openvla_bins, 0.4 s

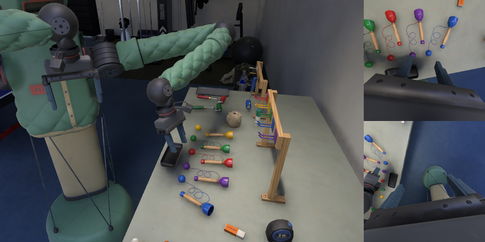R -295 -55 700, 0 85 52, -92 20 -33, 110. L -12 85 902, 30 89 35, -57 46 -69, 55. Camera 1495, 0 -86 -52

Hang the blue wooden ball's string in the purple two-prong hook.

128 128 128 128 128 128 255 118 180 145 116 112 106 128
